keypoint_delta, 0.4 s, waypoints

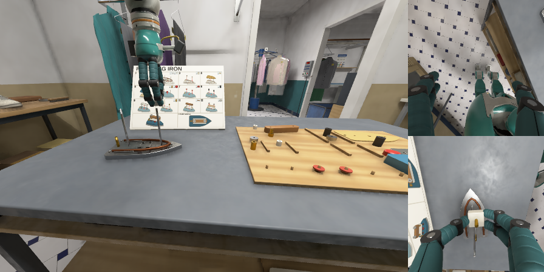R -124 51 377, 3 100 -1, 3 -1 -100, 22, tips 0 -19 145, 12 20 146, -12 20 146. L -277 -97 -71, 0 100 0, 62 0 78, 126, tips 0 75 145, 12 -74 147, -12 -74 147. Base. Head -52 23. Camera 211, 0 39 92, 100 0 0

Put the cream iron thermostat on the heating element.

R439498510500500485502501515t500520491i500483494m500484494 B500500500 E501500
